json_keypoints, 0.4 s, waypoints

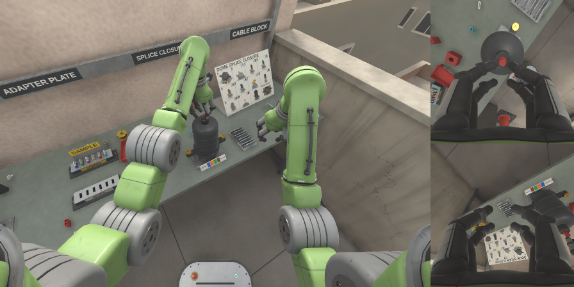R 520 -195 1136, 29 -1 -96, -1 100 -1, 30, tips 18 -23 146, 18 23 146, -18 23 146, -18 -23 146. L 652 53 1112, 6 -3 -100, -50 -87 0, 17, tips 18 16 147, 18 -16 147, -18 -16 147, -18 17 147. Base. Head 0 52. Camera 110 -1 1615, 61 0 -79, 0 -100 0
{"right": {"points": [485.6, -194.0, 1251.3, 520.5, -219.8, 1136.7, 520.1, -169.9, 1136.2], "thumb": [18.2, -23.1, 146.5], "index": [18.4, 22.9, 146.5], "middle": [-18.4, 23.4, 146.3], "ring": [-18.4, -22.7, 146.2]}, "left": {"points": [645.0, 57.0, 1231.5, 642.7, 37.5, 1111.7, 661.0, 69.4, 1111.8], "thumb": [18.3, 16.4, 146.6], "index": [18.4, -16.5, 146.7], "middle": [-18.4, -16.1, 146.8], "ring": [-18.4, 16.7, 147.1]}, "base": [0.0, 0.0, 0.000], "head": [0.000, 0.909]}

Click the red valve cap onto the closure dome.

{"right": {"points": [485.7, -194.1, 1251.3, 520.6, -220.2, 1136.7, 520.2, -169.8, 1136.2], "thumb": [18.2, -23.5, 146.4], "index": [18.4, 23.0, 146.4], "middle": [-18.4, 23.5, 146.2], "ring": [-18.4, -22.8, 146.2]}, "left": {"points": [645.0, 56.9, 1231.7, 646.2, 43.5, 1111.9, 657.5, 63.2, 1112.0], "thumb": [18.3, 8.6, 146.5], "index": [18.4, -9.1, 146.7], "middle": [-18.4, -8.7, 146.7], "ring": [-18.4, 7.6, 147.1]}, "base": [0.1, 0.0, 0.000]}
